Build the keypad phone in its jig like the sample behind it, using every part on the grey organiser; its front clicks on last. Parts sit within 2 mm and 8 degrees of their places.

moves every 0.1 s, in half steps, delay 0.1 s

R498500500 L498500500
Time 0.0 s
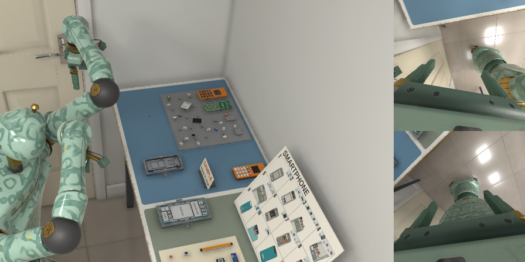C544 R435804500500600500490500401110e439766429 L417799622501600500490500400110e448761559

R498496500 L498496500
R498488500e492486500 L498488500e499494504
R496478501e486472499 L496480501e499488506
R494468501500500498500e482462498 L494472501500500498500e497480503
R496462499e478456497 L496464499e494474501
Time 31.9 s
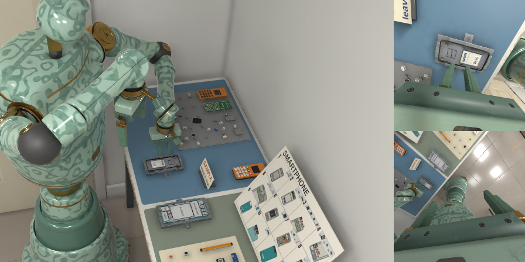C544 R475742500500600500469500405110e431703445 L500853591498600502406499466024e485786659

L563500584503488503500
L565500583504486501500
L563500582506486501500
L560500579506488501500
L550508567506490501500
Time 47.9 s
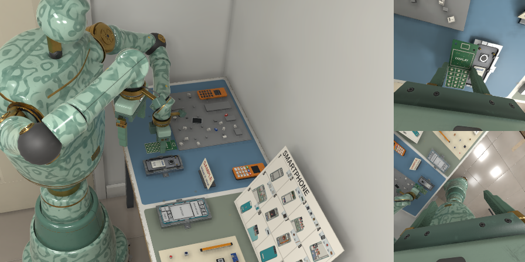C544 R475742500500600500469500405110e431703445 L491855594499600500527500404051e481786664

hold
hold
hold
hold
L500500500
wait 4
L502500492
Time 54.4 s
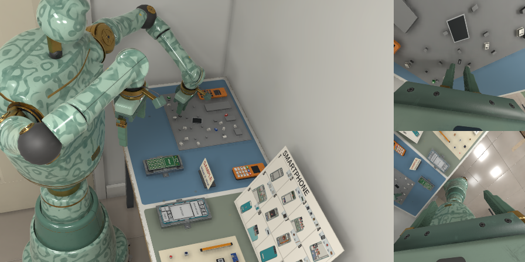C544 R475742500500600500469500405110e431703445 L510858651482598510447498415021e470765681

L496518501
L495522503
L495522503
L498516502
L498512502
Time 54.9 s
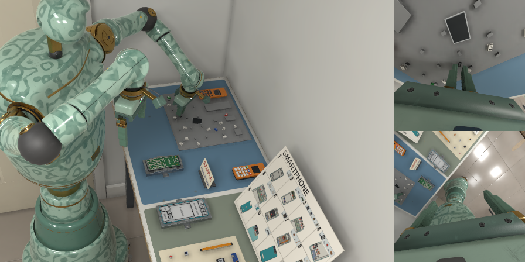C544 R475742500500600500469500405110e431703445 L509863652481598510447499415011e471768680

L498508500
L498504500
hold
hold
L500500500500502500495
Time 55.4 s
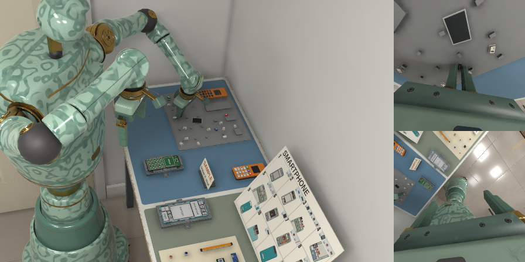C544 R475742500500600500469500405110e431703445 L509865652481598510447499415011e471768679

hold
hold
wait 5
L500492500
L498484498
L499476485498504500500
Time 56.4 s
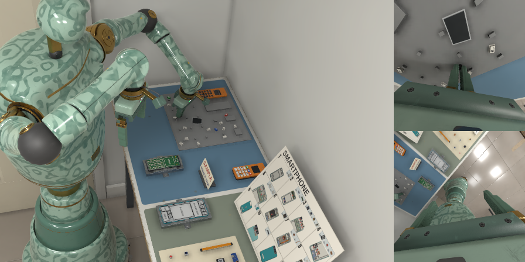C544 R475742500500600500469500405110e431703445 L509864652481598511446499416006e471768680

L501470467494510499500
L502464439492520498500
L500462412490528500500
L499470389485534501500
L501482371484540500500
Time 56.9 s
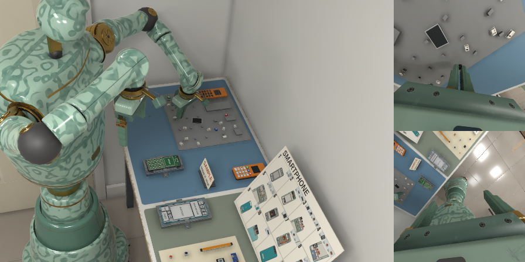C544 R475742500500600500469500405110e431703445 L509855635484598507432494427006e474769677

L500492367483542502500
L498498366483542504500
L497500370485540505500
L498500374484540507500
L498502395487534505500
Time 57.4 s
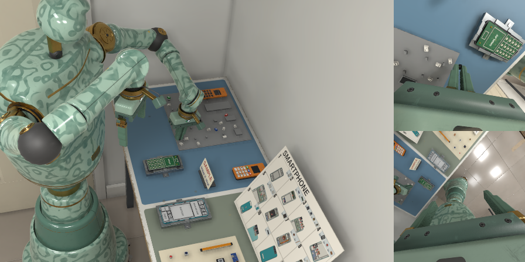C544 R475742500500600500469500405110e431703445 L509853599482598498410482461006e486785660

L496504419491524504500
L498508448493516503500
L498510471496510501500
L499508487
L499506496
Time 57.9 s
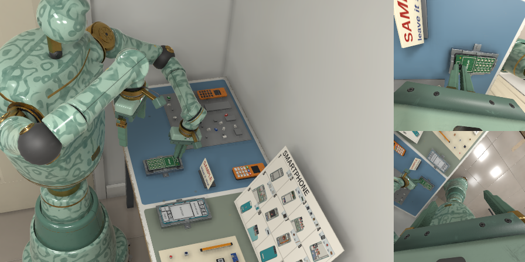C544 R475742500500600500469500405110e431703445 L508855582478597495405477480006e490790649

L498502498500500500500
L500500500
hold
hold
hold
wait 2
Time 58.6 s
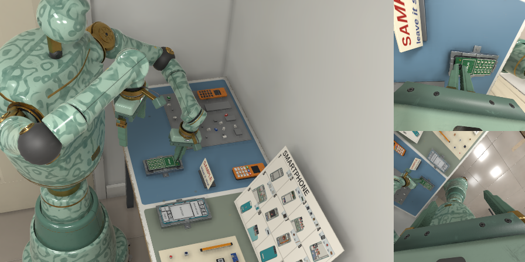C544 R475742500500600500469500405110e431703445 L508856582478597495405477480006e490790649

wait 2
L497506505
L493514511
L493514511
L496512507
L499510504
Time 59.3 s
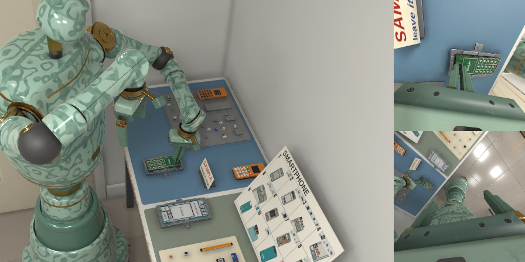C544 R475742500500600500469500405110e431703445 L507859584477597495405477480006e489791650

L500506500
hold
L498500500
L500500500
hold
L502500500501500496500
L502500500502498490500
